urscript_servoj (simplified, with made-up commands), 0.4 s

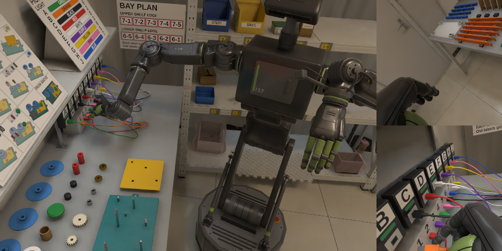R joints 70 77 -97 85 -143 100 9, 354 -693 121, 29 -71 -64, -90 -42 6, 1, tips 14 36 124, 18 58 126, 7 45 63, -10 43 56, -22 42 51. L joints 103 49 -70 116 76 -98 63, 460 178 373, 0 0 -100, -100 0 0, 96, tips 15 12 123, 21 -106 124, 4 -106 125, -13 -107 122, -28 -104 102. Torso joints 457. Base. Camera 1153 124 889, -73 -32 -60, -44 90 6
right: servoj([1.2196, 1.3412, -1.6883, 1.4881, -2.5024, 1.7533, 0.1529])
right: rq_move(253)
right: set_thumb([0.014, 0.036, 0.124])
right: set_index([0.018, 0.058, 0.126])
right: set_middle([0.007, 0.045, 0.063])
right: set_ring([-0.010, 0.043, 0.056])
right: set_little([-0.022, 0.042, 0.051])
left: servoj([1.7949, 0.8488, -1.2261, 2.0174, 1.3312, -1.7058, 1.1059])
left: rq_move(0)
left: set_thumb([0.015, 0.012, 0.123])
left: set_index([0.021, -0.106, 0.124])
left: set_middle([0.004, -0.106, 0.125])
left: set_ring([-0.013, -0.107, 0.122])
left: set_little([-0.028, -0.104, 0.102])
set_torso([0.457])
set_base([0.000, 0.000, 0.0000])

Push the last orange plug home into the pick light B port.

right: servoj([1.2829, 1.3096, -1.7307, 1.3611, -2.4959, 1.6945, 0.0921])
right: rq_move(255)
right: set_thumb([0.016, 0.049, 0.120])
right: set_index([0.018, 0.044, 0.120])
right: set_middle([0.007, 0.046, 0.062])
right: set_ring([-0.010, 0.042, 0.056])
right: set_little([-0.021, 0.042, 0.051])
left: servoj([1.7918, 0.8508, -1.2272, 2.0220, 1.3286, -1.7034, 1.1082])
set_torso([0.459])
set_base([0.000, 0.000, -0.0002])
